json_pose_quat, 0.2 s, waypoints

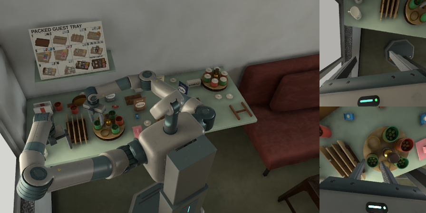R 571 196 100, 1 0 -100, -79 -61 0, 58. L 345 495 290, 0 0 -100, 0 -100 0, 128. Base. Camera -576 509 1558, 54 -38 -75, -54 -84 4
{"right": {"position": [0.571, 0.196, 0.100], "rotation": [0.001, -0.898, 0.439, -0.002], "gripper": 0.058}, "left": {"position": [0.345, 0.495, 0.290], "rotation": [0.001, 1.000, 0.000, -0.001], "gripper": 0.128}, "base": [0.000, 0.000, 0.000]}

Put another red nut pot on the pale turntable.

{"right": {"position": [0.566, 0.179, 0.164], "rotation": [0.001, -0.904, 0.427, -0.002]}, "left": {"rotation": [0.001, 1.000, 0.000, 0.000]}}
